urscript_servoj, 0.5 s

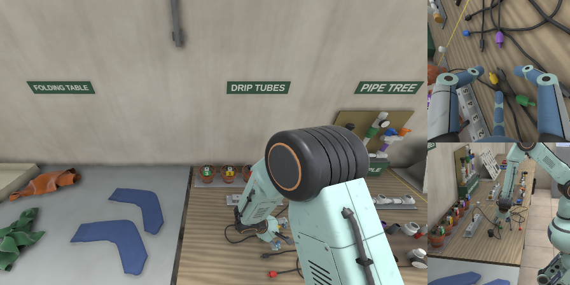R joints -16 33 129 -80 44 -17, 383 -54 870, 20 -63 -75, -25 71 -66, 60, tips 0 -38 147, 32 19 147, -33 19 147. Torso joints 282. Base. Camera 60 210 1550, 82 0 -58, 0 -100 0
servoj([-0.2796, 0.5729, 2.2553, -1.4003, 0.7708, -0.2949])
rq_move(148)
set_thumb([0.000, -0.038, 0.147])
set_index([0.032, 0.019, 0.147])
set_middle([-0.033, 0.019, 0.147])
set_torso([0.282])
set_base([0.000, 0.000, 0.0000])

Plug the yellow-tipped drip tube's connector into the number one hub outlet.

servoj([-0.1941, 0.5655, 2.3356, -1.6509, 0.6591, -0.1927])
set_index([0.033, 0.019, 0.147])
